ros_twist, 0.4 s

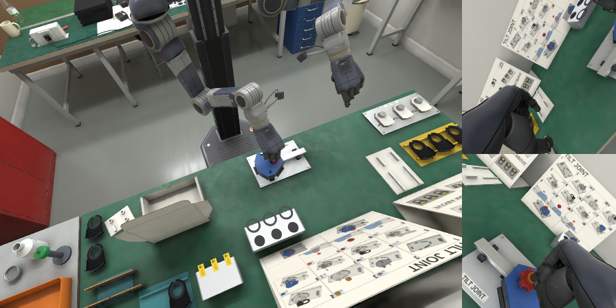R 521 28 99, 2 2 -100, 98 22 3, 0, tips 21 43 81, 18 43 123, 6 43 74, -10 40 66, -22 39 60. L 468 309 208, 7 34 -94, -98 20 0, 32, tips 15 -15 124, 15 -79 125, 6 -44 74, -10 -40 66, -21 -39 60. Base. Camera 869 -183 778, -51 9 -85, 34 93 -11

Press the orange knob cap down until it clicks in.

right_twist: {linear: {x: 0.002, y: 0.002, z: 0.084}, angular: {x: 0.00, y: 0.00, z: 0.00}}
right_gripper: {position: 0.000}
right_thumb: {thumb_x: 0.000, thumb_y: 0.000, thumb_z: 0.000}
right_index: {index_x: -0.001, index_y: 0.004, index_z: 0.000}
right_middle: {middle_x: 0.000, middle_y: 0.000, middle_z: 0.000}
right_ring: {ring_x: 0.000, ring_y: 0.000, ring_z: 0.000}
right_little: {little_x: 0.000, little_y: 0.000, little_z: 0.000}
left_twist: {linear: {x: 0.003, y: 0.001, z: -0.001}, angular: {x: 0.00, y: 0.00, z: 0.00}}
left_gripper: {position: 0.031}
left_thumb: {thumb_x: 0.000, thumb_y: 0.000, thumb_z: 0.000}
left_index: {index_x: 0.000, index_y: 0.000, index_z: 0.000}
left_middle: {middle_x: 0.000, middle_y: 0.000, middle_z: 0.000}
left_ring: {ring_x: 0.000, ring_y: 0.000, ring_z: 0.000}
left_little: {little_x: 0.000, little_y: 0.000, little_z: 0.000}
cmd_vel: {linear: {x: 0.000, y: 0.000}, angular: {z: 0.000}}
